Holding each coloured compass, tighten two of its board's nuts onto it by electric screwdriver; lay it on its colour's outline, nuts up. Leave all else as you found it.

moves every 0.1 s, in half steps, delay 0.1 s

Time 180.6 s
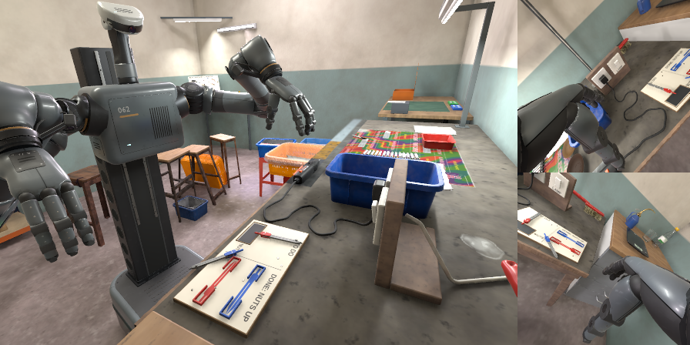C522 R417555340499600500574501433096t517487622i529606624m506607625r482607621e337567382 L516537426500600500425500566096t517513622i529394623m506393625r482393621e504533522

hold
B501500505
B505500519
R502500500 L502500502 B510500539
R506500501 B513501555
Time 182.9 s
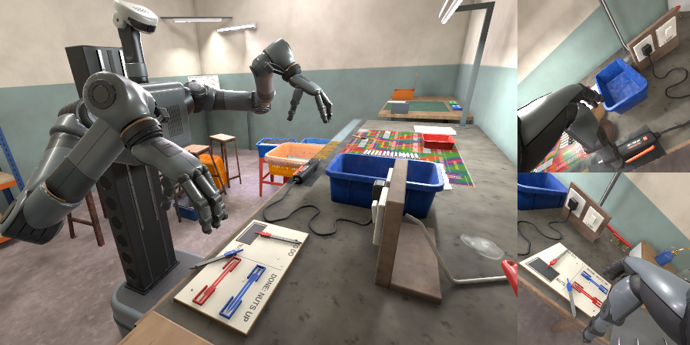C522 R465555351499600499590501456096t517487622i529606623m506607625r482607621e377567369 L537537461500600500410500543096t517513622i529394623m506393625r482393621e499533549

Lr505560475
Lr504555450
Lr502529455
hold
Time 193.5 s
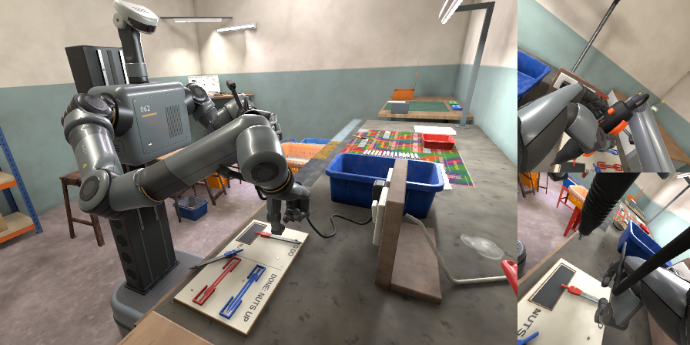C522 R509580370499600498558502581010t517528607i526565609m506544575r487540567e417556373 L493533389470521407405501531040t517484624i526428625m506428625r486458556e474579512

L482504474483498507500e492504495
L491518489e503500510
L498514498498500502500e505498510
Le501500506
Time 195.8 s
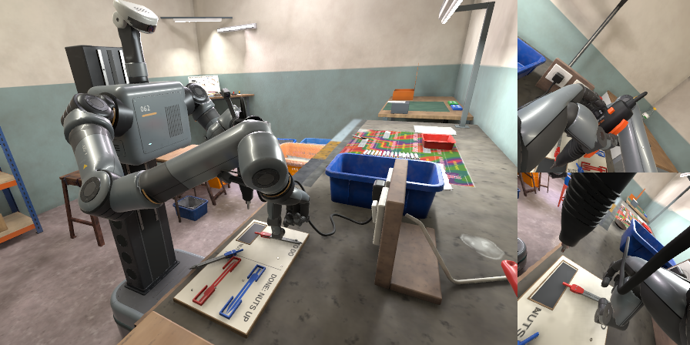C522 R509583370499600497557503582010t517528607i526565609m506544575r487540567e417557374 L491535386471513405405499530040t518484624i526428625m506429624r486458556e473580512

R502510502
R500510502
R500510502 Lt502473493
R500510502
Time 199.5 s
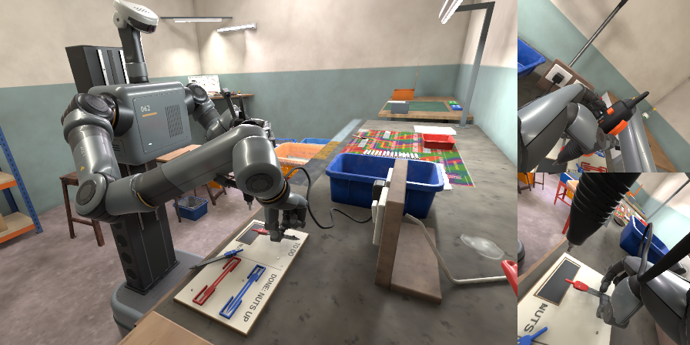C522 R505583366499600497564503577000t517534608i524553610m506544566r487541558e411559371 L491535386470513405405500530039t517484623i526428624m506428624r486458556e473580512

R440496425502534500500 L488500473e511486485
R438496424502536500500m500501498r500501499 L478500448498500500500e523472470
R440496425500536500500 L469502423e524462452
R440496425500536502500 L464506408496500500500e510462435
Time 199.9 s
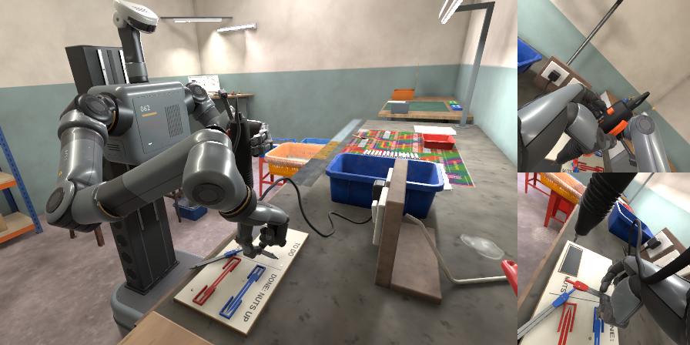C522 R492582350498600498582502557000t517534608i524553610m506545564r487542557e397561368 L488536378470512405405500530039t517484623i526428624m506428624r486458556e477575506

R440496425500536502500 L462504402e485474422
R440496425500534500500 L462504402496500500500e467478417
R440496426500534500500 L460502404496502500500e475464421
R442494429500534500500 L460504406496502498500e488448429
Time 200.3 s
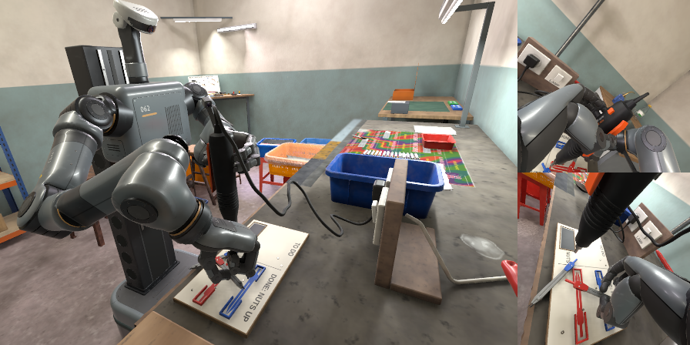C522 R481581335498600499593503537000t517534608i524553610m506545563r486542557e389561366 L481537359470510405405500530039t517484623i526428624m506428624r486458556e474570493

R451496440500530500500 L469506421e493446437
R460496452500522500500 L475510438498500500500e492454451
R473498469500516502500 L485516465e498468474
R484498480500510502500 L495520488t504473495e505484490
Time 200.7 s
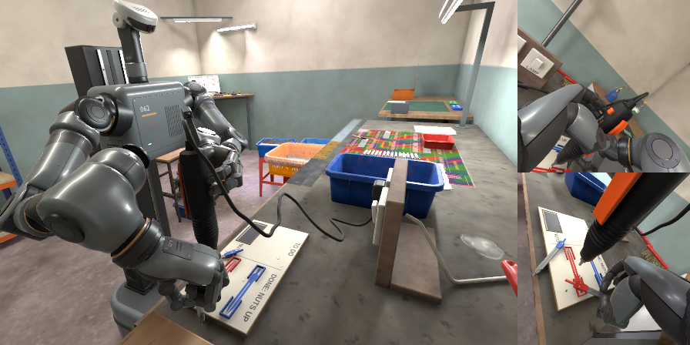C522 R470580321498600500599502515000t517534608i524553610m506545563r486542557e380561365 L474539340469508405405502531039t517484623i526428624m506428624r486458556e471558478

R493496491 L502514500e506494501
Le502498500
R500498502498500500500
hold
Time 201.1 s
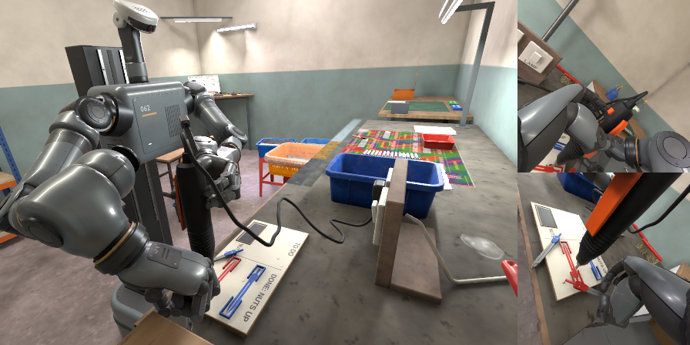C522 R468580319497600500599503512000t517534608i524553610m506545563r486542557e380560365 L474542340470508405405502531040t517484624i526428624m506429624r486458556e472558478

hold
hold
hold
L500496502498500500500
R500498504
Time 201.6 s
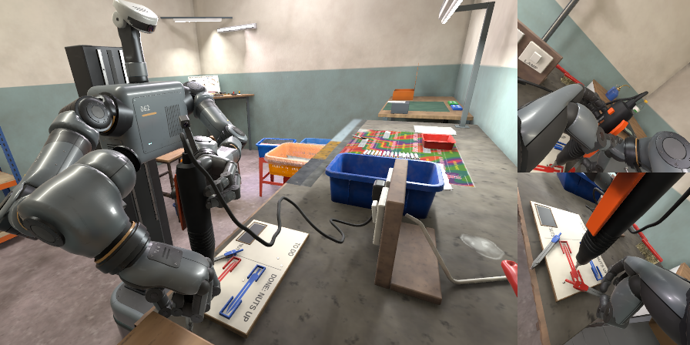C522 R468580319497600499599503512000t517534608i524553610m506545563r486542557e380560365 L474542340470508405405502531040t517484624i526428624m506429624r486458556e472558478

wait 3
Lt503473494r500502501
hold
Lr500502501
Lr500502501
Lr500502501
Lr500502501
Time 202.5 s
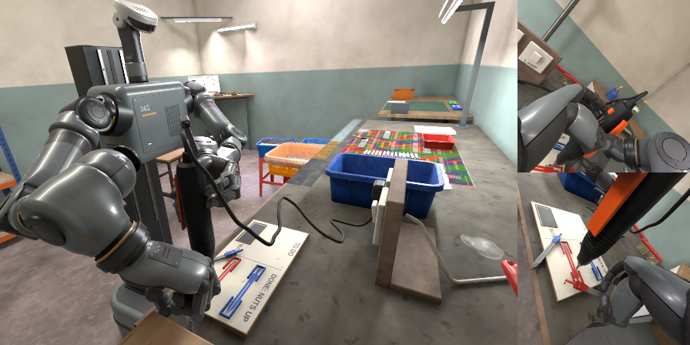C522 R468580320497600499599503512000t517534608i524553610m506545563r486542557e380560365 L474542340470508405405502531040t517484624i526428624m506429624r487461558e472558478

hold
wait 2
L506500505496500498500e508498505
L513504507e511500509
L511508507496500498500e509500507
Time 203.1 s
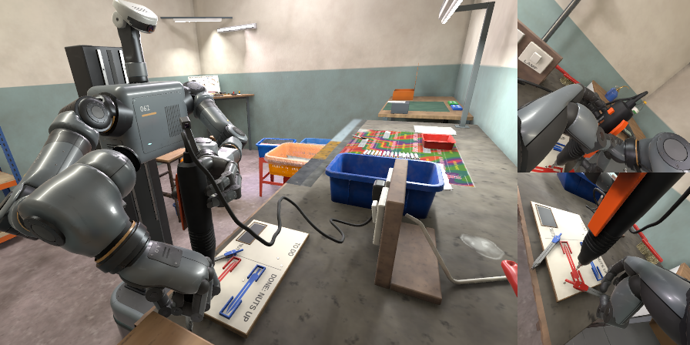C522 R468580320497600499599503512000t517534608i524553610m506545563r486542557e380561365 L475543340470507405405503530040t517484624i526428624m506429624r487462559e473558479

L502508504e506498505
L498504502
Rt502508496
hold
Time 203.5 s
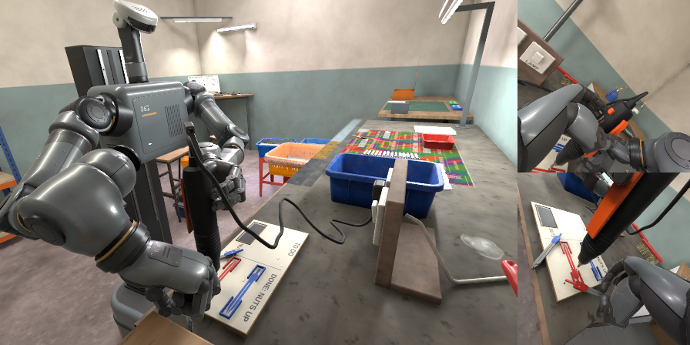C522 R468580320497600499599503512000t517534608i524553610m506545563r486542557e380560365 L476544341470506405405504530040t517484624i526428624m506429624r487462559e473558480

hold
L498502502
L498506502
L498506502
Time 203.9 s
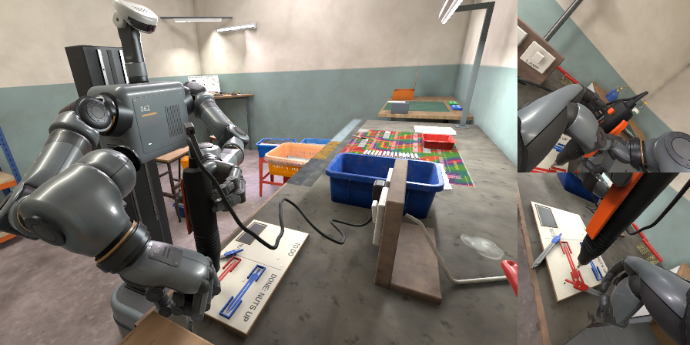C522 R468580320497600499599503512000t517534608i524553610m506545563r486542557e380561365 L476545341470506405405504530040t517484624i526428624m506429624r487462559e473559480

L498504502
hold
hold
hold
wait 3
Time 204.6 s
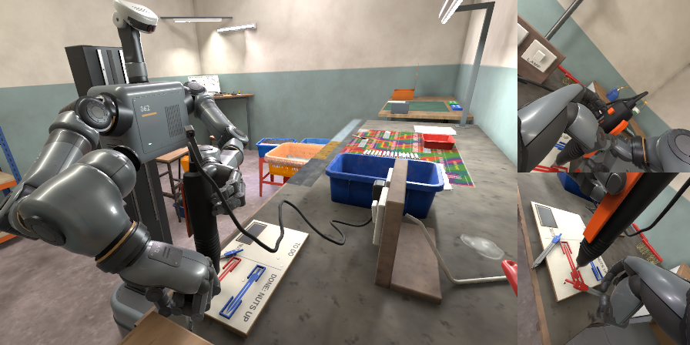C522 R468580320497600499599503512000t517534608i524553610m506545563r486542557e380561365 L475546341470506405405504530040t517484624i526428624m506429624r487462559e473559480

L498498500
L498500500
hold
L500502502
L500502502
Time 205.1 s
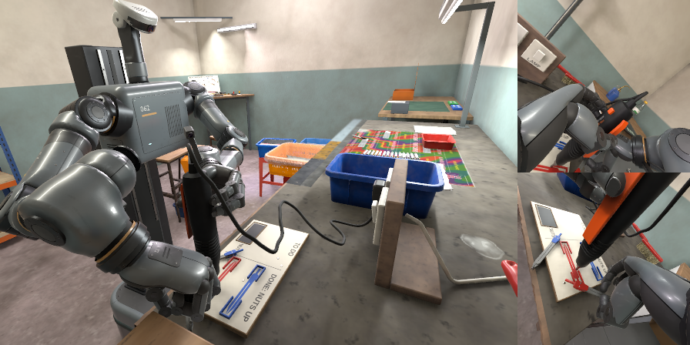C522 R468580320497600499599503512000t517534608i524553610m506545563r486542557e380561365 L475547341470506405405504530040t517484624i526428624m506429624r487462559e472560480

L500502502
hold
L500498502
hold
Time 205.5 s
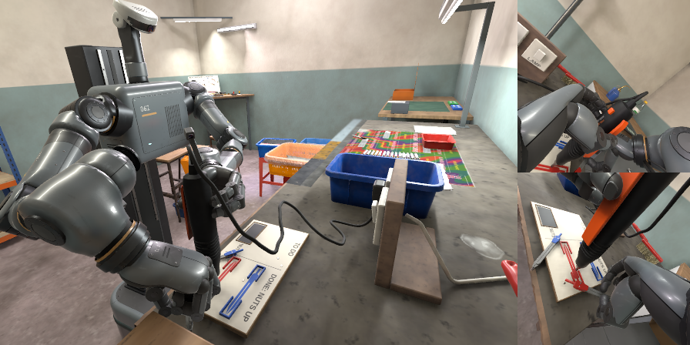C522 R468580320497600499599503512000t517534608i524553610m506545563r486542557e380560365 L475547341470506405405504530040t517484624i526428624m506429624r487462559e472560480

hold
hold
hold
hold
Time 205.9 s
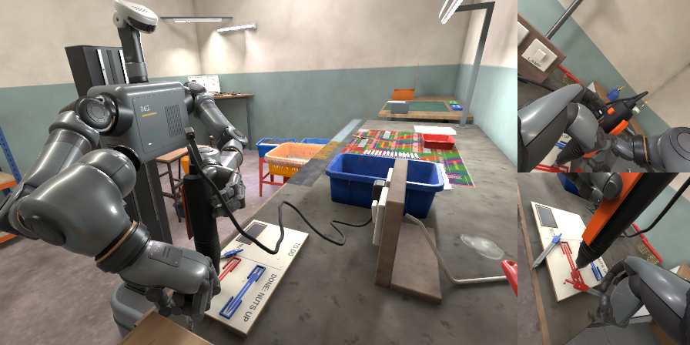C522 R468580320497600499599503512000t517534608i524553610m506545563r486542557e380561365 L475547341470506405405504530040t517484624i526428624m506429624r487462559e472560480

hold
hold
L500496500
L498490500
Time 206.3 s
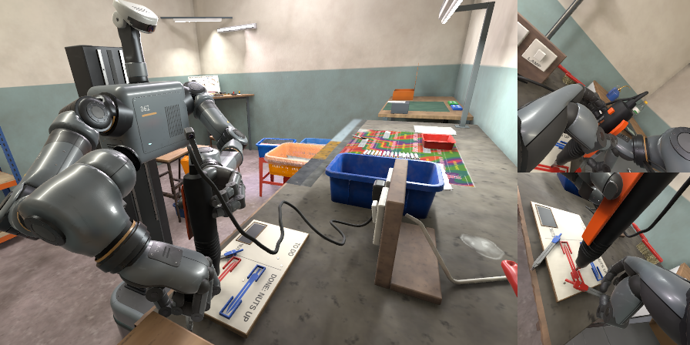C522 R468580320497600499599503512000t517534608i524553610m506545563r486542557e380561365 L475547341470506405405504530040t518484624i526428624m506429624r487462559e472560480

L498484502
L498482502
L500484502e510488499
hold
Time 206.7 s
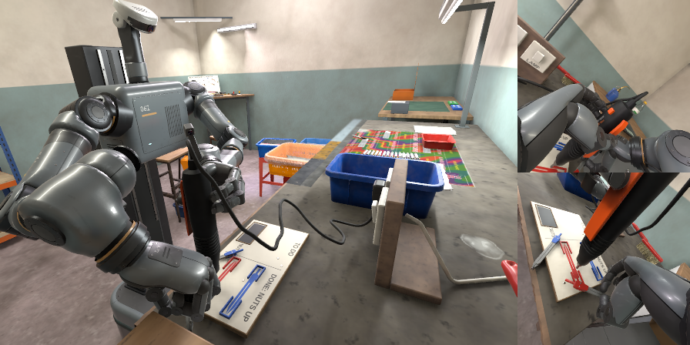C522 R468580320497600499599503512000t517534608i524553610m506545563r486542557e380561365 L475544341470506405405504530040t517484624i526428624m506429624r487462559e473558480

hold
hold
hold
hold
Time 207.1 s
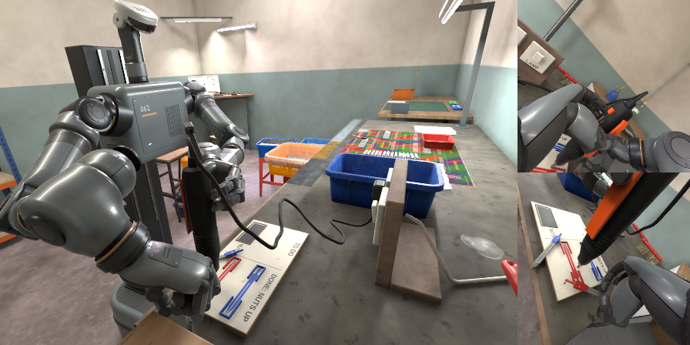C522 R468580320497600499599503512000t517534608i524553610m506545563r486542557e380561365 L475544341470506405405504530040t517484624i526428624m506429624r487462559e473558480

hold
R505498508 L507478513
R515500517 L518462526
R527500533 L536468549500500500500e527514540
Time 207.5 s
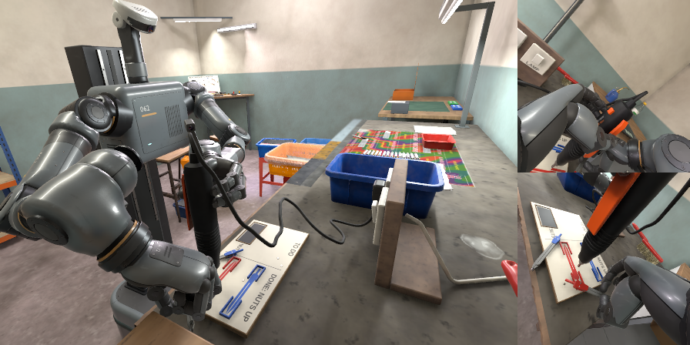C522 R470581321497600499599503512000t517534608i524553610m506545563r486542557e380561365 L477541343470506405405504530040t517484624i526428624m506429624r487462559e476557482

R538500546 L552484569
R551502559 L563492578
R560502570 L562490576
R564502572 L552492567
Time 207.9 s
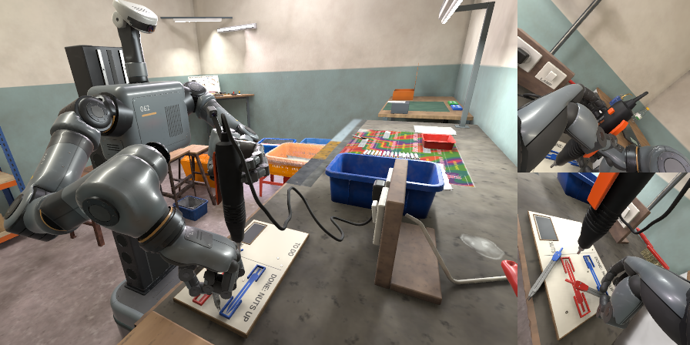C522 R480581333497600499599503512000t517534608i524553610m506545563r486542557e385563367 L490538358470506405405504530040t517485624i526428624m506429624r487462559e484561496

R564502572500500498500 L541492554e510520549
R562504572t503509496 L529494539e493528532
R560504570 L520496526e490524519
R551508559 L509496515e495512510
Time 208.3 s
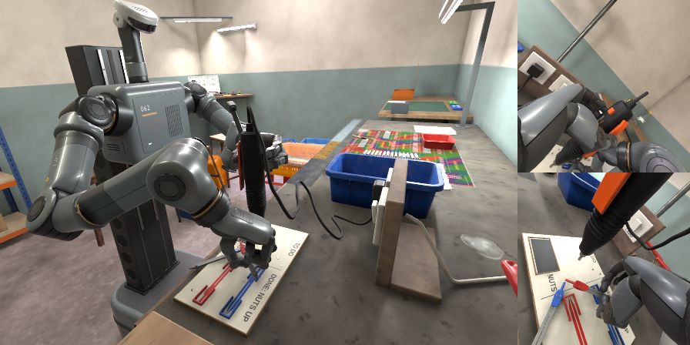C522 R494582348497600499599503511000t517534608i524553610m506545563r486542557e393565370 L497538367470506405405504530040t517485624i526428624m506429624r487462559e484566504

R538514544
R520516524
R505518510
hold
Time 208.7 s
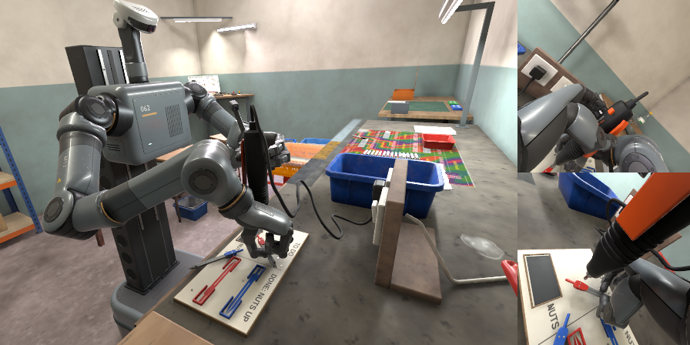C522 R500585354497600499599503511000t517534608i524553610m506545563r486542557e397567371 L497538368470506405405504530040t517485624i526428624m506429624r487462559e484566504

hold
hold
R500500500
hold
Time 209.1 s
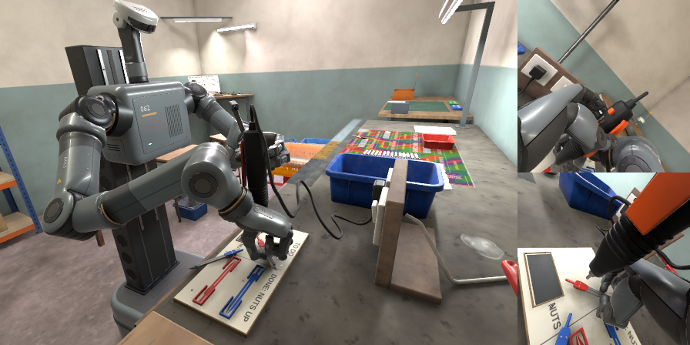C522 R499586354498600499599502511000t517534608i524553610m506545563r486542557e396567372 L497538368470506405405504530040t517485624i526428624m506429624r487462559e484566504

hold
R498500502
R498502502
R498504500
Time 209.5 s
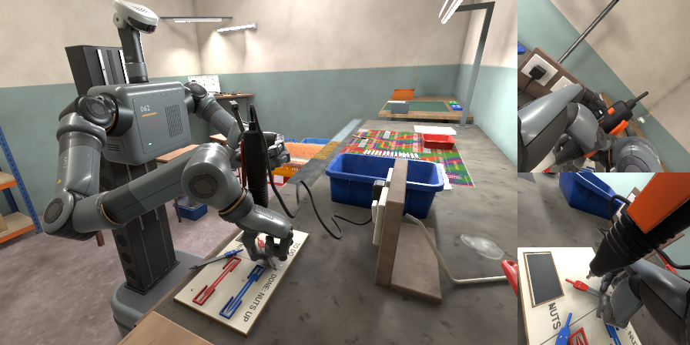C522 R499587354498600499599502511000t517534608i524553610m506545563r486542557e396568372 L497538368470506405405504530040t517485624i526428624m506429624r487462559e484566504

R500504500
R500504502
R500504502
R500504502
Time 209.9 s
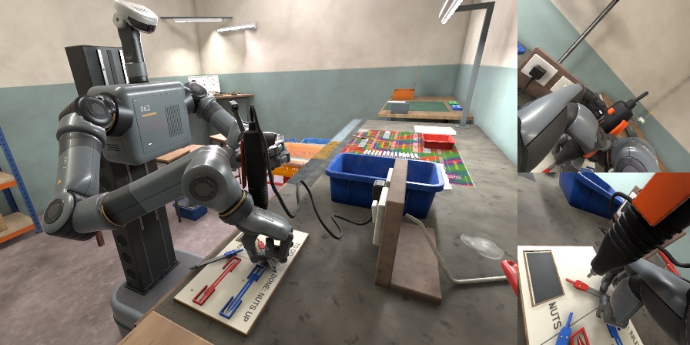C522 R499588354498600499599502511000t517534608i524553610m506545563r486542557e396568372 L497538368470506405405504530040t517485624i526428624m506429624r487462559e484566504

R500498502
hold
hold
R498498500
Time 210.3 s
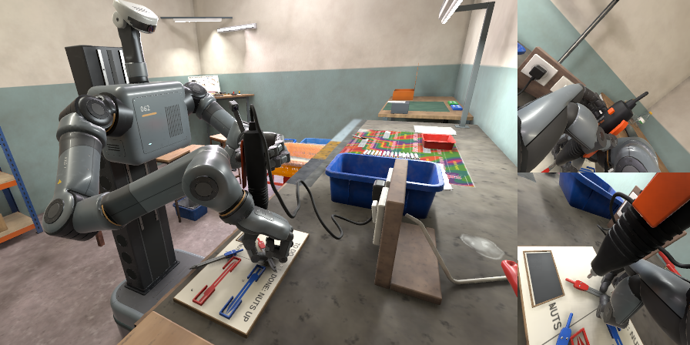C522 R500588354498600499599502511000t517534608i524553610m506545563r486542557e396568372 L497538368470506405405504530040t517485624i526428624m506429624r487462559e484566504

hold
hold
L500510502t500484498i500505499m500505499r500498507
L502522502t501471493i499512497m500511496r500497504
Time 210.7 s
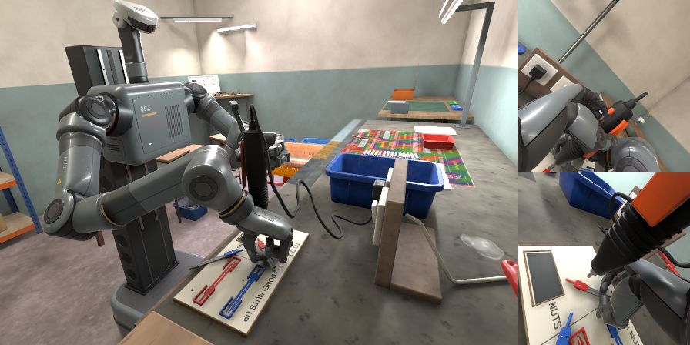C522 R499588354498600499599502511000t517534608i524553610m506545563r486542557e396568372 L497538368470506405405504530040t517485624i526428624m506429624r487462559e484566504

L502524500t503460487i499518495m500517494r500498501
L502516500t505460488r500500497
L500508502t506462488r500500497
Lm500518493r500500497
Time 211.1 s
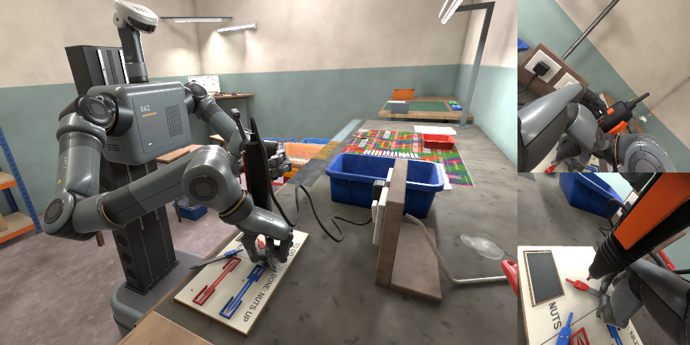C522 R499588354498600499599502511000t517534608i524553610m506545563r486542557e396568372 L498543368470506405405504530037t515482623i526428624m506428624r487460561e481570505

hold
Lr500499498
hold
hold
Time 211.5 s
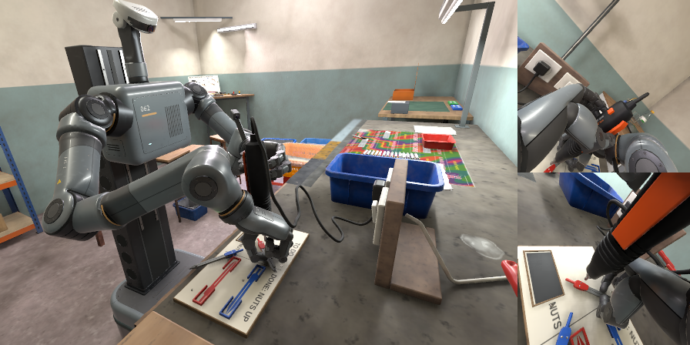C522 R499588354498600499599502511000t517534608i524553610m506545563r486542557e396568372 L497543368470506405405504530037t515482623i526428624m506428624r487459558e481570505

Lt507464489m500518494r500499499
hold
hold
hold
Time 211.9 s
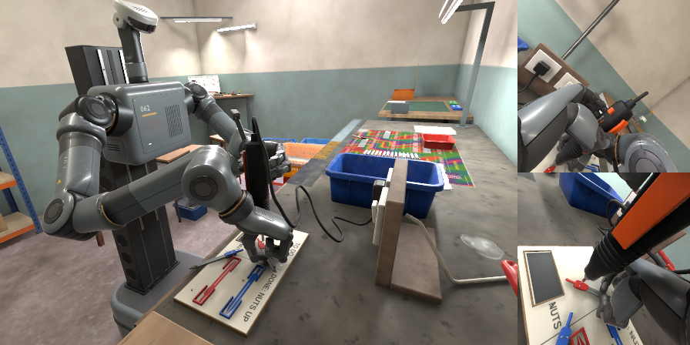C522 R499588354498600499599502511000t517534608i524553610m506545563r486542557e396568372 L497543368470506405405504530037t517482624i526428624m506429624r487458557e481570505

hold
hold
hold
hold
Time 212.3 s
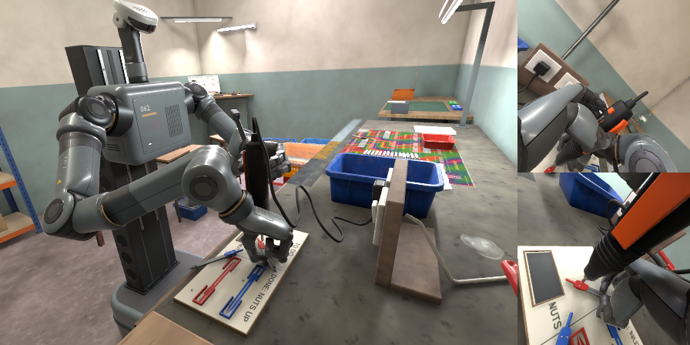C522 R499588354498600499599502511000t517534608i524553610m506545563r486542557e396568372 L497543368470506405405504530037t517482624i526428624m506429624r487458557e481570505

hold
hold
hold
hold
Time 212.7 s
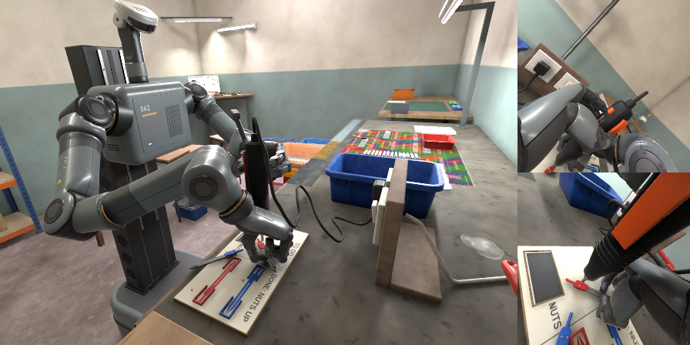C522 R499588354498600499599502511000t517534608i524553610m506545563r486542557e396568372 L497543368470506405405504530037t517482624i526428624m506429624r487458557e481570505

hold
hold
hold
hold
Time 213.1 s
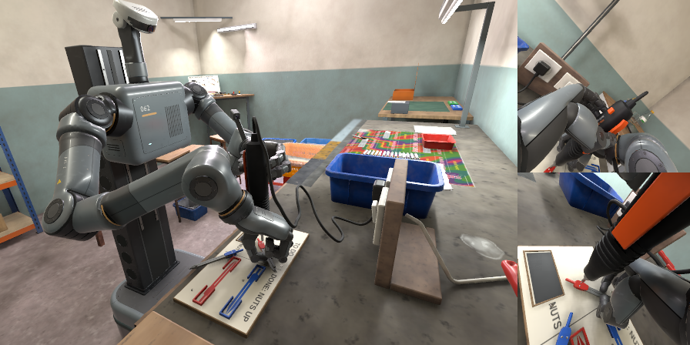C522 R499588354498600499599502511000t517534608i524553610m506545563r486542557e396568372 L497543368470506405405504530037t517482624i526428624m506429624r487458557e481570505

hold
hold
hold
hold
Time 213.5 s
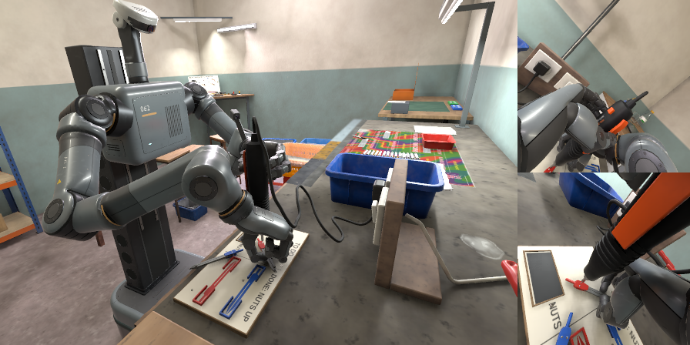C522 R499588354498600499599502511000t517534608i524553610m506545563r486542557e396568372 L497543368470506405405504530037t517482624i526428624m506429624r487458557e481570505

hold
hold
Rr500498500
hold
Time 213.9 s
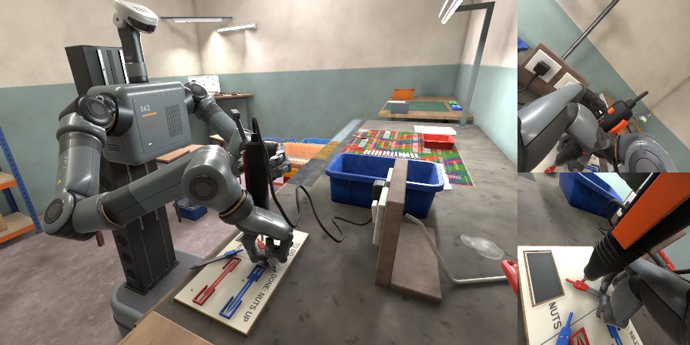C522 R499588354498600499599502511000t517534608i524553610m506545563r486542557e396568372 L497543368470506405405504530037t517482624i526428624m506429624r487458557e481570505

hold
Rr500499501
Rr500499501
Rr500499501
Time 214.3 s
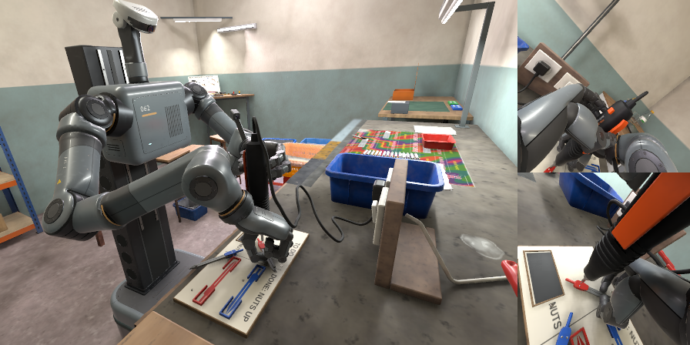C522 R499588354498600499599502511000t517534608i524553610m506545563r487540558e396568372 L497543368470506405405504530037t517482624i526428624m506429624r487458557e481570505

hold
hold
hold
hold
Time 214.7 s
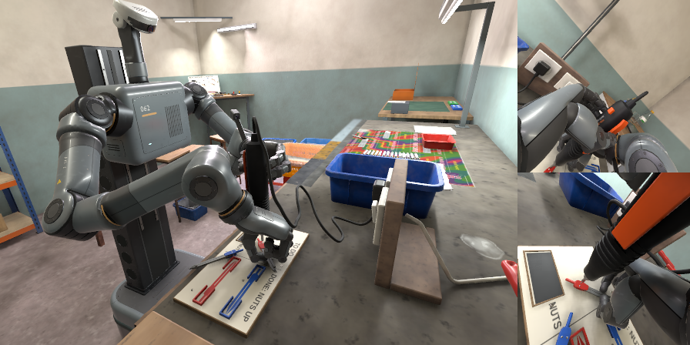C522 R499588354498600499599502511000t517534608i524553610m506545563r487539558e396568372 L497543368470506405405504530037t517482624i526428624m506429624r487458557e481570505

hold
Lr500503501
hold
Lr500503502
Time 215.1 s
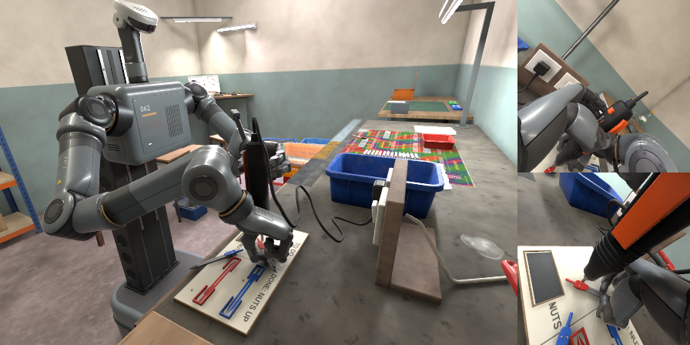C522 R499588354498600499599502511000t517534608i524553610m506545563r487539558e396568372 L497543368470506405405504530037t517482624i526428624m506429624r487460558e481570505

Lr500502501
hold
hold
hold
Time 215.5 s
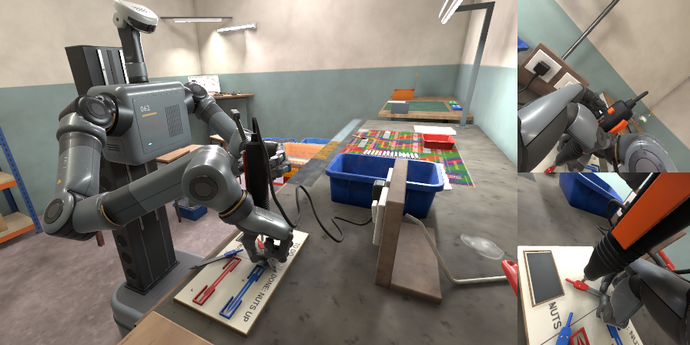C522 R499588354498600499599502511000t517534608i524553610m506545563r487539558e396568372 L497543368470506405405504530037t517482624i526428624m506429624r487462559e481570505

hold
hold
hold
hold
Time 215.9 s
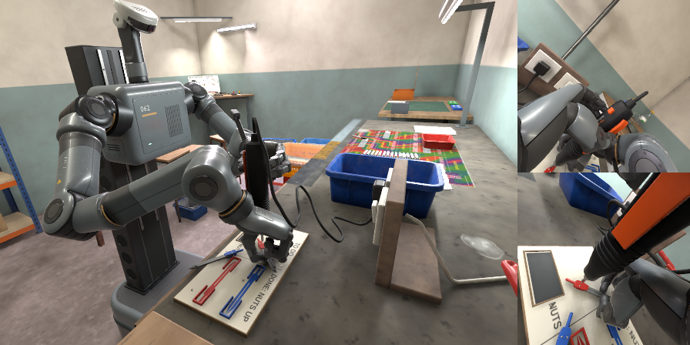C522 R499588354498600499599502511000t517534608i524553610m506545563r487539558e396568372 L497543368470506405405504530037t517482624i526428624m506429624r487462559e481570505

hold
hold
hold
hold
